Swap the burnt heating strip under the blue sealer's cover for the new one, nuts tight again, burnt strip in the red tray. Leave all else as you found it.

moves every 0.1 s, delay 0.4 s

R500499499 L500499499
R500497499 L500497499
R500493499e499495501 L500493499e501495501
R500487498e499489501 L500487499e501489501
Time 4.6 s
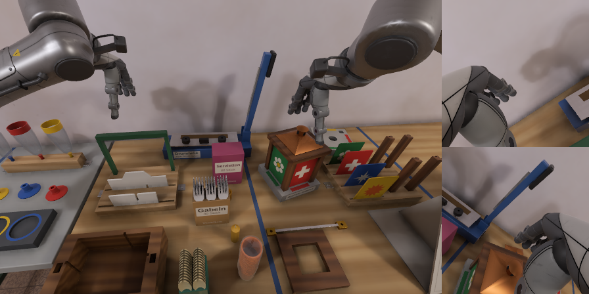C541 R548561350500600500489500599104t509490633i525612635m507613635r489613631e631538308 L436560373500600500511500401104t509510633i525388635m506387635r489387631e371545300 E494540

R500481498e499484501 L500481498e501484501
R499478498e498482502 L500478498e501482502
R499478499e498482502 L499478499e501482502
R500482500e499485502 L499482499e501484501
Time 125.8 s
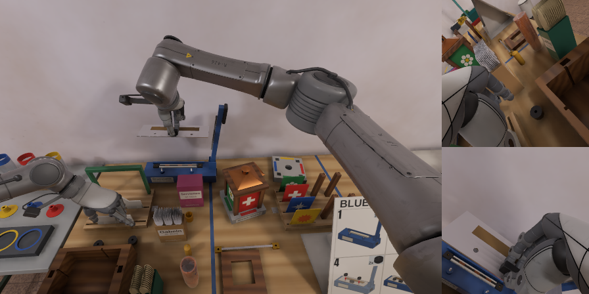C541 R462587385499600500498499600007t517539634i526562635m506562635r489547560e550541342 L418641333500600500400500502071t509510633i517392636m506453581r489457571e352566264 E494540

R552486487t500515495e545498497
R555497489499500499500t500515495m500491496 L501499499
R556505490t500515495
R555508490t500515495
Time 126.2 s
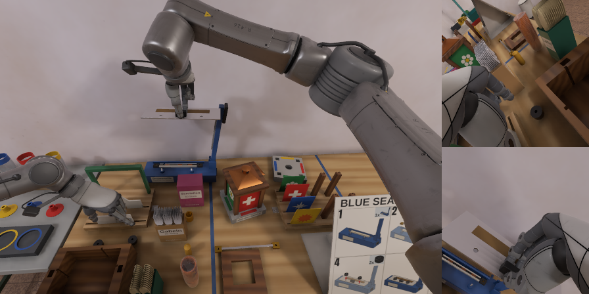C541 R476570380499600501498499600007t517539634i526562635m506562635r489547560e563532341 L418640333500600500400500502071t509510633i517392636m506453581r489457571e352565264 E494540

R555509489t500515495
R556508489t500515495
R557505489t500515495
R556501489t500515495
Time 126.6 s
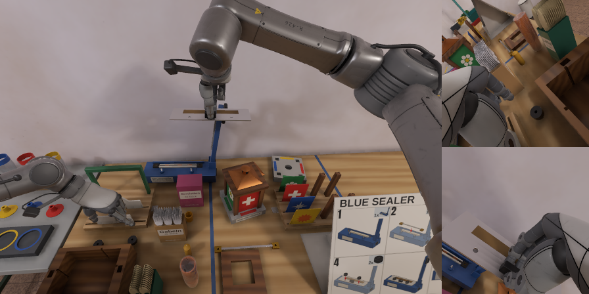C541 R498571375500600500498500600007t517539634i526562635m507562635r489547560e585534337 L418641333500600500400500502071t509510633i517392636m506453581r489457571e352565264 E494540

R554497488t500515495
R550494488t501515495
R545490488t501515495
R537487489500500500500t501515495
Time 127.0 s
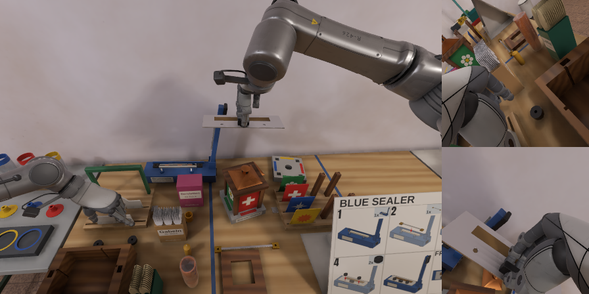C541 R522574371500600500498500600007t517539634i526562635m507562635r489547560e607535328 L418641333500600500400500502071t509510633i517392636m506453581r489457571e352565264 E494540

R529487491t501515495
R518490494t501515495
R508495497t501515495
Rt501515495
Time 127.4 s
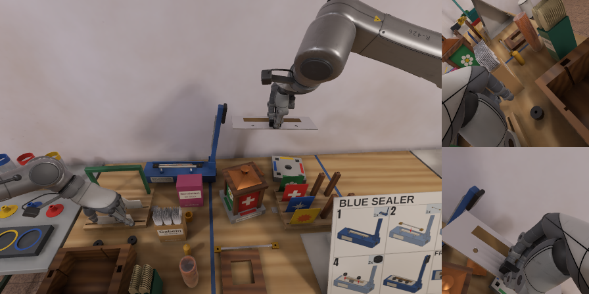C541 R541570367500600500498500600007t517539634i526562635m507562635r489547560e624533315 L418640333500600500400500502071t509510633i517392636m506453581r489457571e351565264 E494540

Rt501515495
Rt501515495
Rt501515495 L501493498501497500500
Rt501515495 L502483496502491500500
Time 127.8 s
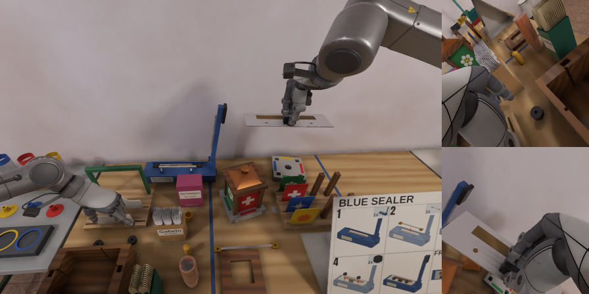C541 R545568366500600500498500600007t517539634i526562635m507562635r489547560e627532311 L418641333500600500400500502071t509510633i517392636m506453581r489457571e352566264 E494540

Rt501515495 L503475494503486499500
Rt501515495 L504472493504484499500
Rt501515495 L504472493504483499500
Rt501515495 L504471494504483500500e494477482
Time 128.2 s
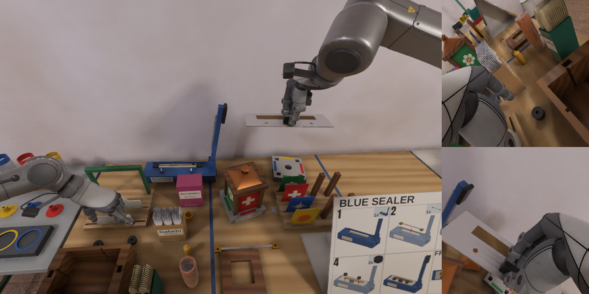C541 R545568366500600500498500600007t517539634i526562635m507562635r489547560e627531311 L418638332500600501400500497071t509510633i517392636m506453581r489457571e350563261 E494540

Rt501515495 L504472495504484500500e495476485
Rt501515495 L505475496503486500500
Rt501515495 L504482496502490499500
Rt501515495
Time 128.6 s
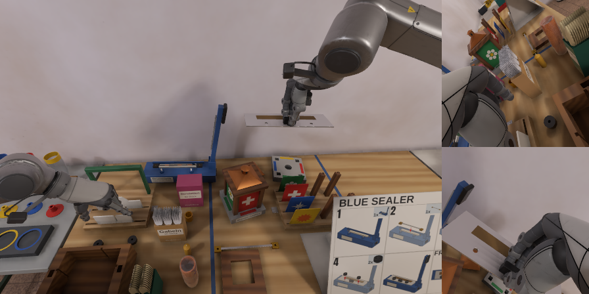C541 R545568366500600500498500600007t517539634i526562635m507562635r489547560e627532311 L420626331499600507404501472071t509510633i517392636m506453581r489457571e347553253 E494540

Rt501515495
Rt501515495 L500500499500500500500
R501499499t501515495
Rt501515495m499491495
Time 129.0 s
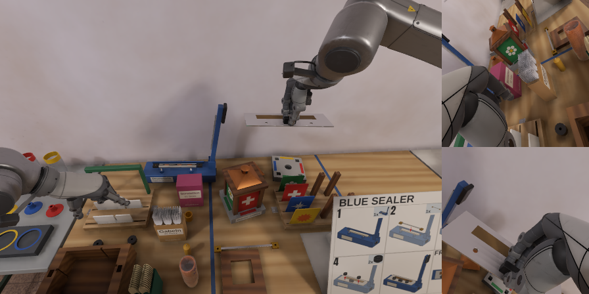C541 R545568366500600500498500600007t517539634i526562635m507562635r489547560e627531311 L421618330498599510409503458071t509510633i517392636m506453581r489457571e346547249 E494540

Rt501515495 L500498500501500500500
Rt501515495 L500496506503501500500
Rt501515495m499491496 L500493516508502501500
Rt501515495 L499487529513502501500
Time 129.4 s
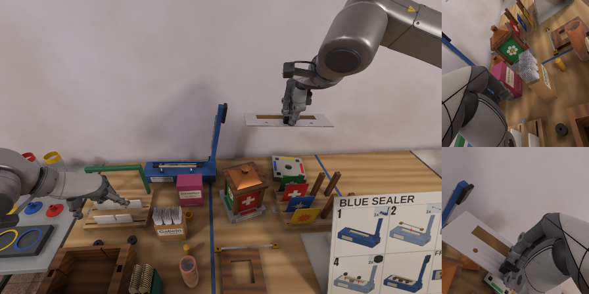C541 R546568366500600500498500600007t517539634i526562635m507562635r489547560e627531311 L421618330498600510409503458071t509510633i517392636m506453581r489457571e346547248 E494540

Rt501515495 L499480540519503501500e503505512
Rt501515495 L499473550525505502500e502505515
Rt501515495 L500464558530507504500e504504519
Rt501515495 L502454563535509505500e506507521
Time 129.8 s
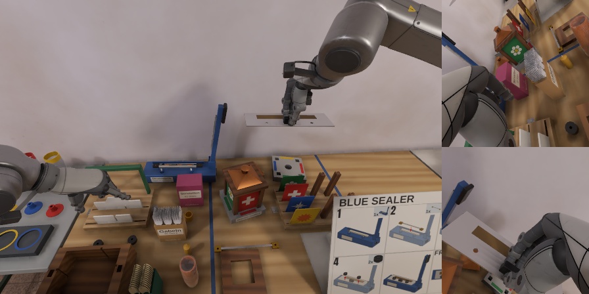C541 R546568366500600500498500600007t517539634i526562635m507562635r489547560e627531311 L420615337498598520408506461071t509510633i517392636m506453581r489457571e347548250 E494540

Rt501515495 L504442565540511507500e506506524
Rt501515495e499504502 L508432563544513510500e508507526
Rt501515495 L514422557548514512500e510508529
Rt501515495 L521415549550516515500
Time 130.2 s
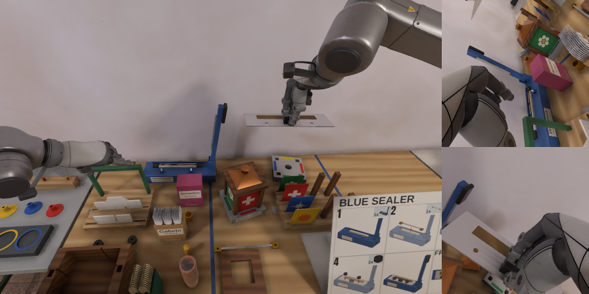C541 R546568366500600500498500600007t517539634i526562635m507562635r489547560e627531311 L420600363497581558404515475071t509510633i517392636m506453581r489457571e348550257 E494540

Rt501515495 L529415536552518519500
Rt501515495 L538416524554520522500
Rt501515495 L547423510555522525500e520500539
Rt501515495 L555435497554523528500e523500540
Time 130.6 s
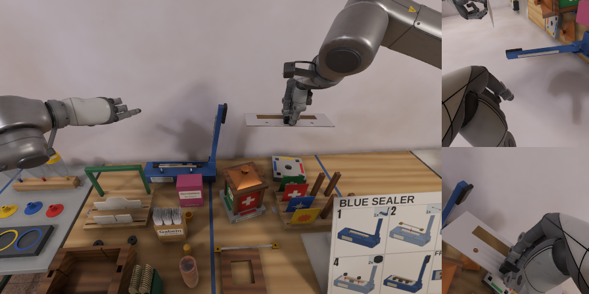C541 R546568366500600500498500600007t517539634i526562635m507562635r489547560e627532311 L426567389504528596400505503071t509510633i517392636m506453581r489457571e352550268 E494540

Rt501515495 L560452486552525532500e525496541
Rt501515495 L562471480550526535500e527490540
Rt501515495 L560491477548526538500e530484538
Rt501515495 L554510478544527540500e531482536
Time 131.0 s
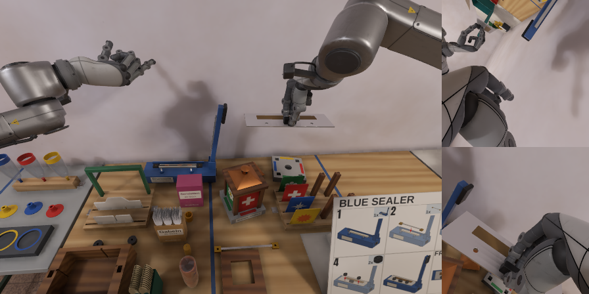C541 R546568366500600500498500600007t517539634i526562635m507562635r489547560e627532311 L446531395537461584411458520071t509510633i517392636m506453581r489457571e359549283 E494540

Rt501515495 L544525483539527542500e534481535
Rt501515496 L531536490534526544500e536477532
Rt501515496 L517541497528524545500e537475529
Rt501515495 L503541503523521546500e537475526
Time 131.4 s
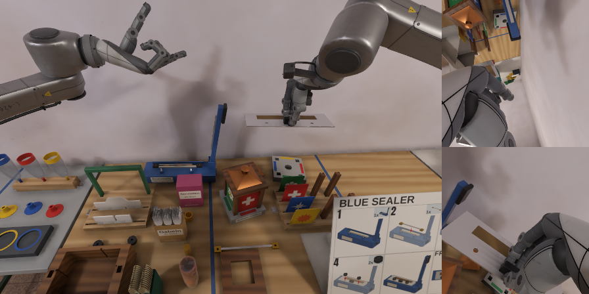C541 R546568365500600500498500600007t517539634i526562635m507562635r489547560e627532311 L472526384585455527454411499071t509510633i517392636m506453581r489457571e370544298 E494540

Rt502515495 L490537508519519545500e536474522
Rt502515495 L479530511514516543500e536473519
Rt502515495 L472520513510512542500e535473515
Rt502515495 L467511513507509539500e534477514
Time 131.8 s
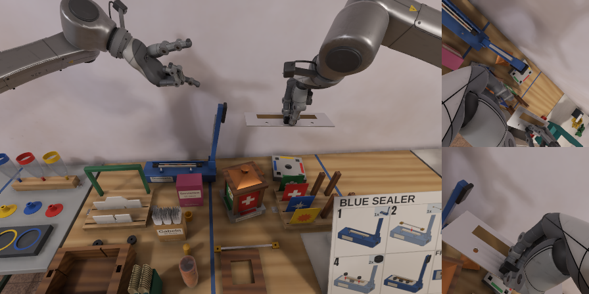C541 R545568365500600500498500600007t517539634i526562635m507562635r489547560e627532310 L481546381598516485509407464071t509510633i517392636m506453581r489457571e384533310 E494540

Rt502515495 L466502512504506535500e532478511
Rt502515495 L467496509502503531500e530479509
Rt502515495 L470491506501501527500e527482507
Rt502515495 L474489503500500523500e523487505
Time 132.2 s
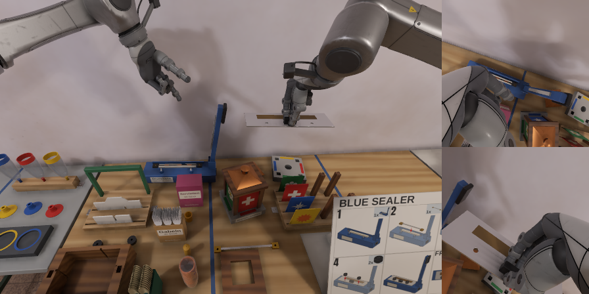C541 R545568365500600500498500600007t517539634i526562635m507562635r489547560e627532310 L466558388562574474553436444071t509510633i517392636m506453581r489457571e397523316 E494540

Rt502515495 L478488501499500518500e520490505
Rt502515495 L484490500499499513500e516493504
Rt502515495 L489493499500499509500e512496504
Rt502515495 L494496499
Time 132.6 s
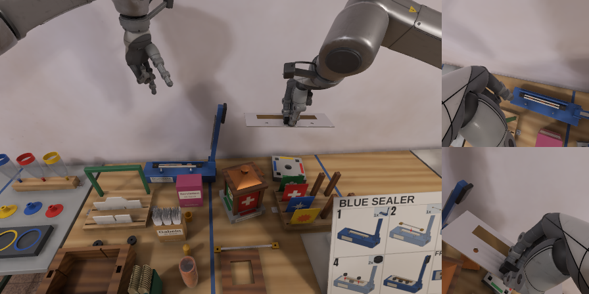C541 R545568365500600500498500600007t517539634i526562635m507562635r489547560e627532310 L454556390533590473570457443071t509510633i517392636m506453581r489457571e407515318 E494540

Rt502515495
Rt502515495 L499499498
Rt502515495 L499500498500500500500
Rt502515495
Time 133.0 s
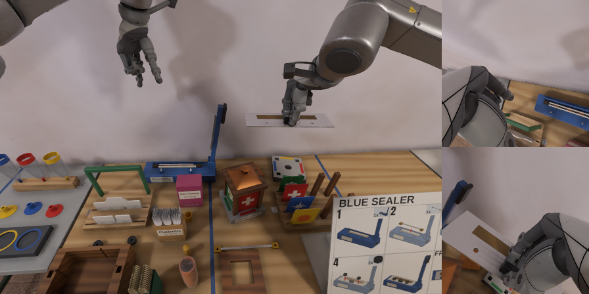C541 R545568365500600500498500600007t517539634i526562635m507562635r489547560e627532310 L449553391521594472576467444071t509510633i517392636m506453581r489457571e410512318 E494540

Rt502515495 L501504499501502501500t501495501i499500500
Rt502515495 L506515500503505502500t501492501i499504500
Rt502515495 L510527501506509503500t502489501i500507500
Rt502515495 L513536502508512503500t502490500i500509500
Rt502515495 L514542503510514503500t502490499i500509499
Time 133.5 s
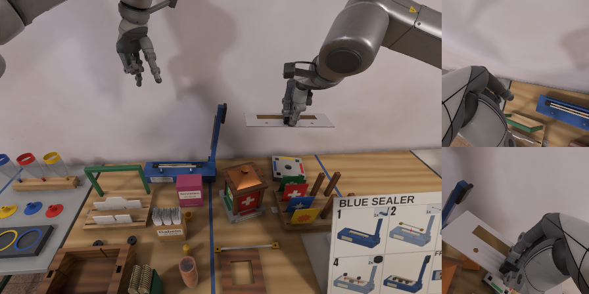C541 R545568365500600500498500600007t517539634i526562635m507562635r489547560e627532310 L449554391520594472576467443070t509509633i517392636m506453581r489457571e410513318 E494540

Rt502515495 L516544503511515503500t502491495i500510495
Rt502515495 L516545503511515502500t502491492i500509492
Rt502515495 L516546503511515502500t502491490i500509490
Rt502515495 L516547503511515501500t502491493i500509493
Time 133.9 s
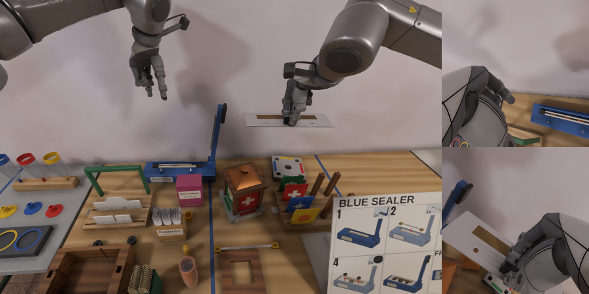C541 R545568365500600500498500600007t517539634i526562635m507562635r489547560e627532310 L454569393511597480567478429050t511495634i516403636m506453581r489457571e407519319 E494540

Rt502515495 L516547503512514500500t502490496i501509496
Rt502515495 L515548504512514500500t501492499i501510499
Rt502515495 L516549504512515500500i501510500
Rt502515495 L516549503512515499500t501497500i501505500
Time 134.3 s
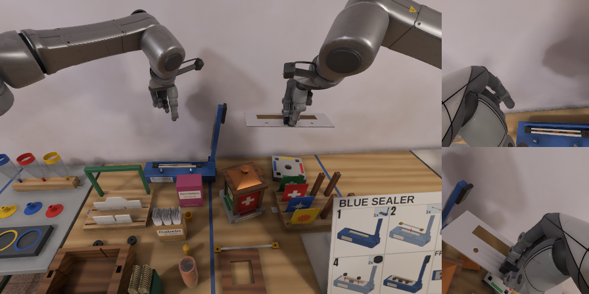C541 R545568365500600500498500600007t517539634i526562635m507562635r489547560e627532310 L461589396504600494549493413031t514482624i516417625m506453581r489457571e404527320 E494540

Rt502515495 L515549503512514498500t501497500i501506500
Rt502515495 L514548504512514497500t501496500
Rt502515495 L514546504511513497500t501495500
Rt502515495 L512543503510512497500t501495500
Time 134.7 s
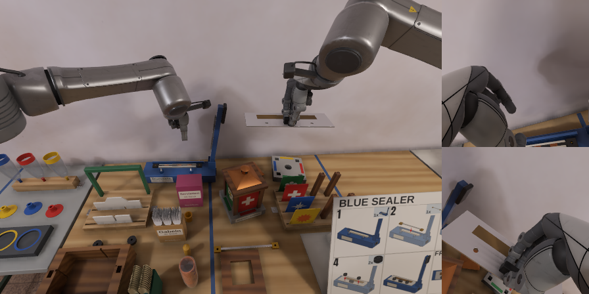C541 R545568365500600500498500600007t517539634i526562635m507562635r489547560e627532310 L468610399504599510529508405018t516474623i518428624m506453580r489457571e403539321 E494540

Rt502515495 L508537502508509497500t500498499i500503499
Rt502515495 L505530501506506497500t501495498i501507497m500500498r500500499
Rt502515495 L502523501t501498500i500501500m500499500r500500501
Rt502515495 L500516500i499498501
